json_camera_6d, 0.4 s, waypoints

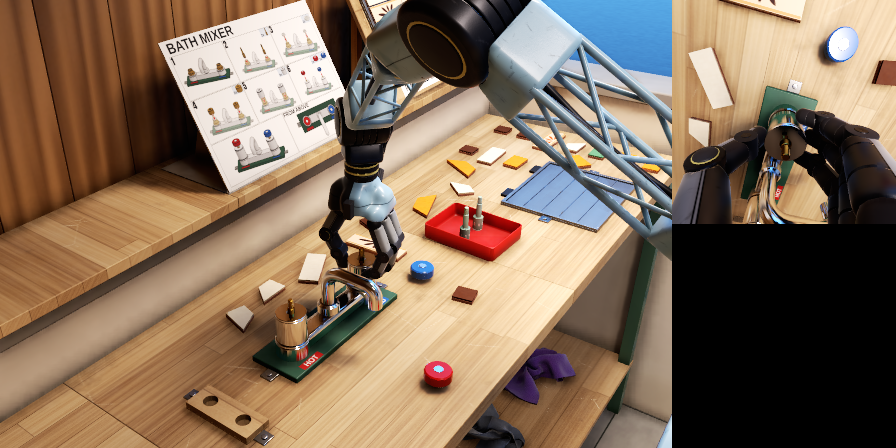R 45 69 1364, 1 87 49, 91 19 -36, 47, tips 0 -34 176, 30 23 176, 0 36 179, -30 23 175. Camera 820, -2 -87 -49
{"arm": {"position": [0.045, 0.069, 1.364], "rotation": [0.410, -0.450, 0.793, 0.912, 0.195, -0.360], "gripper": 0.047, "thumb": [0.000, -0.034, 0.176], "index": [0.030, 0.023, 0.176], "middle": [0.000, 0.036, 0.179], "ring": [-0.030, 0.023, 0.175]}}

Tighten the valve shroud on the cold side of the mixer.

{"arm": {"position": [0.047, 0.070, 1.363], "rotation": [0.872, -0.249, 0.421, 0.489, 0.427, -0.761], "gripper": 0.049, "thumb": [0.000, -0.035, 0.176], "index": [0.030, 0.025, 0.176], "middle": [0.000, 0.037, 0.179], "ring": [-0.030, 0.024, 0.175]}}
